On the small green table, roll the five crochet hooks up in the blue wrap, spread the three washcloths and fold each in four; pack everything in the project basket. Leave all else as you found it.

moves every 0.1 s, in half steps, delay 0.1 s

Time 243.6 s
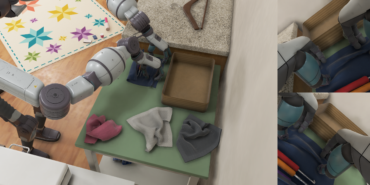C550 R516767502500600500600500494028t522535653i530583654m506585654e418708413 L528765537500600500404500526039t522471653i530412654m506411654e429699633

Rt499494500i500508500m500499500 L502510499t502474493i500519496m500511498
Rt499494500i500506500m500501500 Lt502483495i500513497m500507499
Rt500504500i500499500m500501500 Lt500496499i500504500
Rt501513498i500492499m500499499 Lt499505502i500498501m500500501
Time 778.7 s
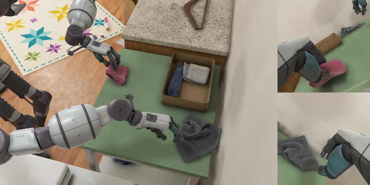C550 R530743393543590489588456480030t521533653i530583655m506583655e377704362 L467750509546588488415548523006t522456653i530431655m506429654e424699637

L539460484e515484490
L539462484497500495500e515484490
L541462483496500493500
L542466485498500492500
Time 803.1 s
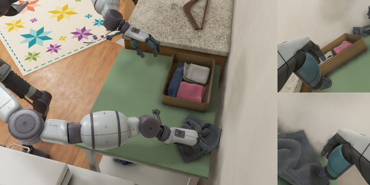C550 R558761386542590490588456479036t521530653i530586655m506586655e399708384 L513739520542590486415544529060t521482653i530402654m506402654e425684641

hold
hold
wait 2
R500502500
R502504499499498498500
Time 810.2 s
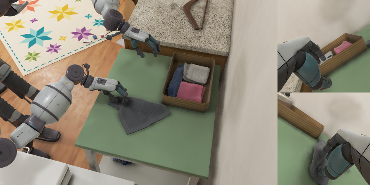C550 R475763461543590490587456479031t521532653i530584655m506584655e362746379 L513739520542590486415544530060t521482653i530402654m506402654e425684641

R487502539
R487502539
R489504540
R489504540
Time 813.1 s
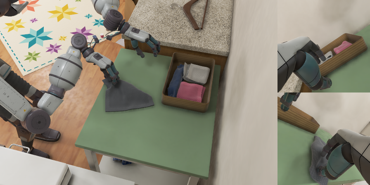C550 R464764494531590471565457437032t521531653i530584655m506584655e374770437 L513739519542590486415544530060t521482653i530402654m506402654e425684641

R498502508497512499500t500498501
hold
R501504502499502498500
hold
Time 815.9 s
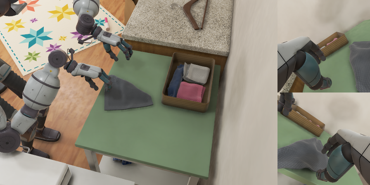C550 R453754470534594490591465477056t521520653i530596655m506596654e344776413 L474747519542590485415545528058t521481653i530402654m506403654e416690649

R488514456501482502500t500499500i500501500m500501500 L421532467e527542461
R489514463501484502500t500496500i500504500m500504500 L437532468502496499500i500501500
R493512470502486499500t500499500i500501500m500501500 L453528471502496499500
R495514478502488499500t500496500i500504500m500504500 L468526474501496502500
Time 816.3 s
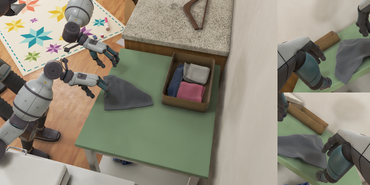C550 R450756462534594494593466488061t521517653i530599655m506599654e334771398 L459752514542590486414544525058t521481653i530402654m506403654e421699641

R495516482501490502500t500499500i500501500m500501500 L477524478501496502500
R497516486501492502500t500496500i500504500m500504500 L482522480
R498516488500494500500t500499500i500501500m500501500 L484522479500498500500
R498520488500494500500t500495500i500504500m500504500e478486476 L487520480500498500500e515520469
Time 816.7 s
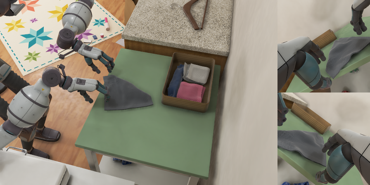C550 R449760457534594498594466496068t521514653i530602655m506602654e328768391 L452759508542590488413544523058t521481653i530403655m506403654e424706634

R497520490500494500500t500498500i500501500m500501500e479486477 L489518483
R499518494502496499500t500496500i500504500m500504500e483490484 L492516486502498499500
R498516496502496499500t501494500i500506500m500507500e485496490 L494514489
R499512498t501490500i500510500m500510500e490498494 L496510493500498500500
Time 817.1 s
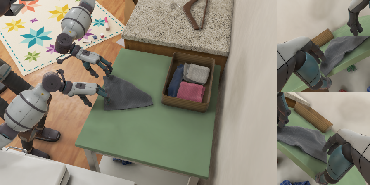C550 R449763455534594499594466499074t521511653i530605655m506605654e324765387 L450762505542590489413544522058t521481653i530403655m506403654e427710629

R500506500500498500500t500491500i500508500m500508500 L498506496
hold
Rt500498500
hold
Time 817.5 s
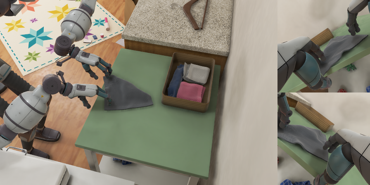C550 R449765455534594500594466501095t521500653i530615655m505616654e323765386 L449764503543590489413544521058t521481653i530403655m506403654e427712627

hold
Re504488486
Re514468463
Re523452445
Re526448443
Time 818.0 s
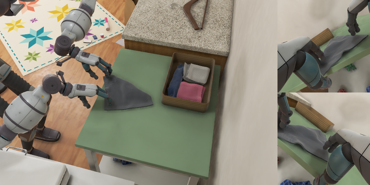C550 R449765455534594500594466501095t521500653i530616655m505616654e324762383 L449764504543590489413544521058t521481653i530403655m506403654e427712627

Re528446446
R500500500e527446449
Re527446454
Re528446458
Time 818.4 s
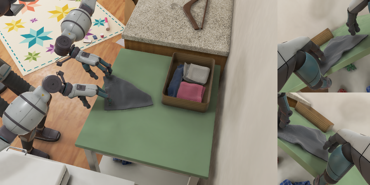C550 R449765455534594500594466501095t521500653i530616655m505616654e330751372 L449764503543590490413544521058t521481653i530403655m506403654e427712627

Re529446460
Re529446464
Re528446467
R500500500500498500500e529446469
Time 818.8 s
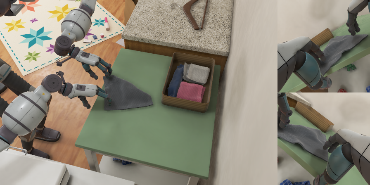C550 R449765455534594500594466501095t521500653i530616655m505616654e336740364 L449764503543590490413544521058t521481653i530403655m506403654e427712627

Re528448472
Re528450476
Re527450479
Re528450480
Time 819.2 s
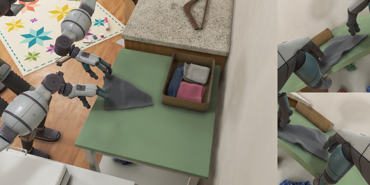C550 R449765455535594500594465501095t521500653i530616655m505616654e342729358 L449764503543590490413544521058t521481653i530403655m506403654e427712627

Re529448482
R500500500e525456487
Re514474492
hold
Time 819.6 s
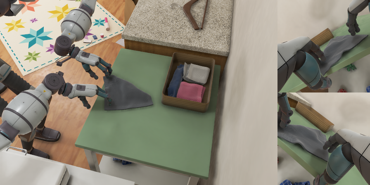C550 R449765455535594500594465501095t521500653i530616655m505616654e348719354 L449764503543590490413544521058t521481653i530403655m506403654e427712627

hold
R500502500 L500502500
R500504500 L500504500
R500510500 L498510501
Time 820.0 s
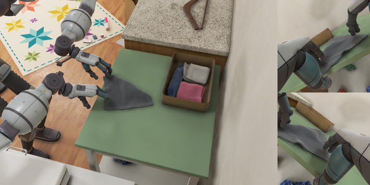C550 R449766455534594500594466501095t521500653i530616655m505616654e348718354 L449764503543590490413544521058t521481653i530403655m506403654e427712627

R500514500 L498514501
R500518500501500502500 L498516501
R500516500 L498516501
R498512501 L498512501
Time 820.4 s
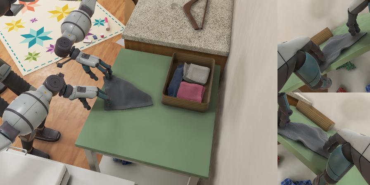C550 R449769455534594500594466501095t521500653i530616655m505616654e348719354 L449767504543590490413544521058t521481653i530403655m506403654e426713627

R498506501 L498508501
hold
hold
hold
R500502500 L500500500501498502500
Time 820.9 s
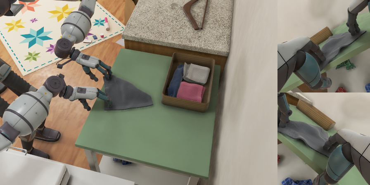C550 R449770455534594500594466501095t521500653i530616655m505616654e347720354 L449768504543590490413544521058t521481653i530403655m506403654e426714627

R500504500 L501502502
R500504500
R500504500 L500502500
R498504501499502498500 L500502500
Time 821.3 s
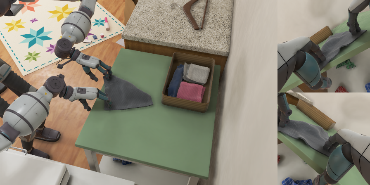C550 R449770455534594500594466501095t521500653i530616655m506616654e347720355 L449769504542590490412543520058t521481653i530403655m506403654e426714627

R497502504 L501504502500502500500
R490502507500504500500 L502504508500506500500
R484502513501506502500 L502504512500508500500
R477502517500508500500 L501504515500510500500
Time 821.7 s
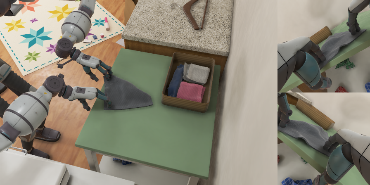C550 R447771456534594499594466499096t521500653i530616655m506617654e347722355 L449769505542590489413543523058t521481653i530403655m506403654e425714629

R475500518500510500500 L501504520500512500500
R474502519500512500500 L502502521500514500500
R473502521498512501500m501499501 L502502521498514501500i499500500
R474502523498510501500 L504504520499514503500
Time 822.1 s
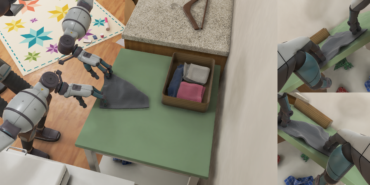C550 R442771460535594497593465492096t521500653i530616655m506617654e348727358 L449770508542590486416544531058t521481653i530403655m506402654e421709636

R473500521499510503500m501498500 L504504520499514503500
R473502521501512502500 L504502520498514501500
R475502520500512500500 L503504523500514500500m500502500
R475502520498510501500m500498500 L504504520501514502500
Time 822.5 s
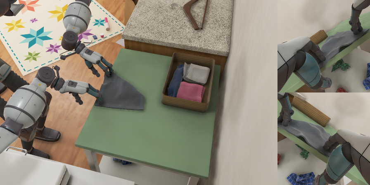C550 R436771464534594495593466484096t521500653i530616655m507617654e350733363 L450770512540590481419544539058t521481653i529403655m506402654e415704644

R478502518498508501500 L505502518499512503500
R482502514498508501500m499498500 L503504514499510503500i501501500
R489502508 L501504511
L501504506500504500500
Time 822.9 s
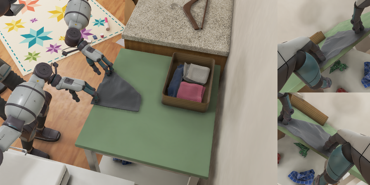C550 R432771467534594492591465479096t521500653i530616655m506616654e351739368 L450770515538590478422544545058t521481653i530402655m506402654e410699651

R499502503501502502500
Lm499502500
R500502500
Lm499503501
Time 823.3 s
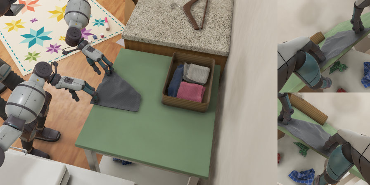C550 R431771468533594492591466478096t521500653i530616655m505616654e352741369 L450770516538590478423544547058t521481653i530403655m506402654e409698652

Li499501500
hold
Ri499500500 Lm500502500
hold
Re505494497 Lm501502499
Re519478492
R500502500500500500500m500498501e532464488
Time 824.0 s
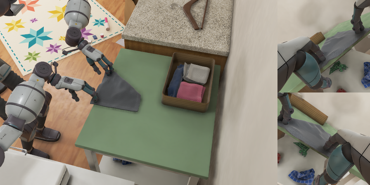C550 R431771468534594492591466478096t521500653i529616655m506617654e352740369 L450770516538590477424544547058t521481653i529403655m506403655e409698652

Re538458487
Re538458487
Ri501500500e537458489 Li501500501
Re538456491
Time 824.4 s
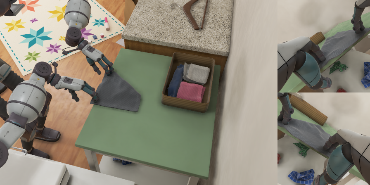C550 R431771468535593492591464478096t521500653i529616655m506616655e359732367 L450770516538590478423544547058t521481653i529403655m506403655e409698652

Re539456493 Li501500500
Rm500498500e537456494
Re537456496
Rm501498499e538454495
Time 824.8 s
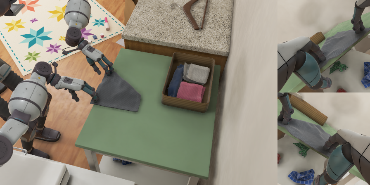C550 R431771468535593492591465478096t521500653i530616655m506616655e367723365 L450770516538590478423544547058t521481653i530403655m506403655e409698652

Re538454498 Li500501500
R502502499e530464500 Li499501500
Rm500498500e516480500
hold
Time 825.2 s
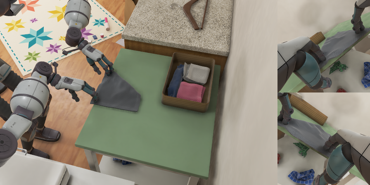C550 R431771468534594492591465478096t521500653i530616655m506616654e374714365 L450770516538590478423544547058t521481653i530403655m506403654e409698652

hold
R497502499499498503500i499499500 L498504501499500503500
R496502500 L496502505
R496500500500500504500m499498501 L494502506i500501499m499502499
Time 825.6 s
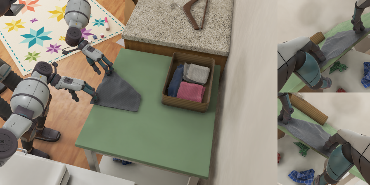C550 R431771468534594492591465479096t521500653i530616655m506616654e375713365 L450770516538590477423544547058t521481653i530403655m506403654e409698652

Rt500502500i500499500m499497501 L495504503
R500498500500500500500m500499500 L496504502501500502500
R504496500500500496500t500507501i500496501m500497500 L498502501m500502500
R506496499500500496500t500502500i500497500
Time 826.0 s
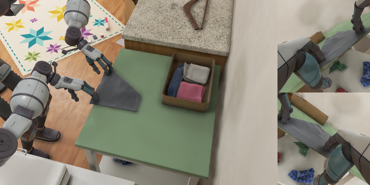C550 R431770468534594492591465479094t522502653i530615655m506616654e375713365 L449770517537590477423544547058t521481653i530403654m505403654e408698653

R508500498499500494500t500504500i500496500m500495500 L500498500499500498500
R508500498498500492500m500495500 L500498500498500496500i500500501
R506502499498500492500t500503500i500496500m500495500 L502498499495500496500
R506502499498500492500t500503500m500495500 L502500499495500496500m501501501
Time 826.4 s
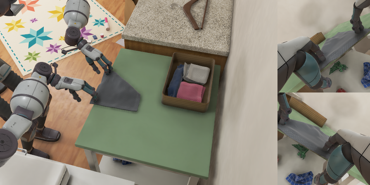C550 R432770467538592491590461479084t522506654i529611655m506610655e374714365 L449769517539589476424545546057t521481653i530403654m505404654e408698653

R508504498497500490500t500503500i500496500m500495500 L502502499497500495500m501499501
R508502498498500488500t500503500i500496500m500495500e505502504 L504504498497500495500
R509502500498500488500t500503500i500496500m500495500e505502504 L506504499497500495500
R511502499498500488500t500503500i500496500m500495500 L506504499497500495500m500499500
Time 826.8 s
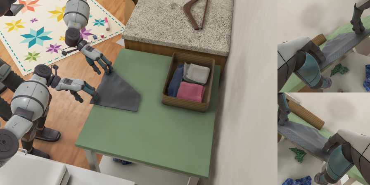C550 R434770467545589489586454480075t522509653i529606655m506604655e374715365 L450770517542587474426549545057t521481653i530403655m506404655e407699653

R510506497497500486500t500505500i500496500m500495500 L506504499496500493500t500499500m500500499
R508508498495500482500t500508500i500496500m500495500 L504510498492500489500
R506510499496500480500t500505500i501494500m500495500 L504514498489498483500t500498500i500502500m500502500
R506510499494500476500t500504500m500495500e501520511 L504514498487498480500t500499500i500501500m500500501
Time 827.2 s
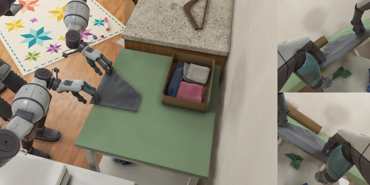C550 R437771467555583487581444481063t522516654i529601655m506598655e374717366 L451771516548583470429556543056t521481653i530404655m506404654e406702653

R505508497493500474500t500504500i500495500m500495500e504518512 L505510497486500478500t500495499i500504499m500501500
R506506499495500478500i500495500m500495500 L506506499487500480500t500499500i500502500
R506502499496500484500t500505500i500494500m500495500 L505502497492500484500t500496500i500505500m500505500
R506498499498500492500t500504500i500494500m500495500 L505500497t500496500e505504493
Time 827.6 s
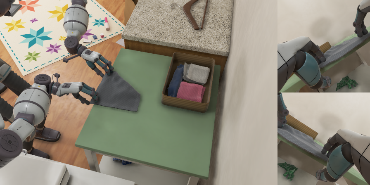C550 R438772466568572484570431484052t522520654i530594655m506592655e374721369 L453772516559572464438570537052t521478653i529406655m506405654e404708652

R504498498t500505500i500494500m500495500 L505496497t500494500i500505500m500505500
R505496497t500505500i500494500m500495500 L505494497t500496500i500505500m500505500
R506496499t500506500i500494500m500495500 L505496497t500496500i500505500m500505500
R506494499501500502500i500494500m500495500 L505494497502500504500t500497500i500505500m500505500
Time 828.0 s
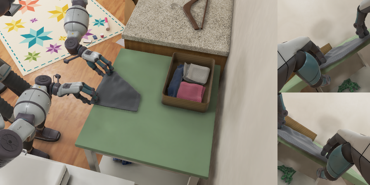C550 R439771466569570483569429484040t522526654i530586655m506586655e374721369 L454771515561570463440571536040t522472653i529412655m506411654e404708652

R506494499502500508500t500506500i500494500m500495500 L505494497504500507500t500495500i500505500m500505500
R507490496504500516500t499505500i500495500m500495500 L507490496508500514500i500505500m500505500
R508488498506500524500t499506500i500495500m500495500e507470487 L507488496513500520500t500495500i500506500m500505500
R510486497508500532500t500506500i500496500m500496500e510462485 L509486495517500527500t500496500i500506500m499505500
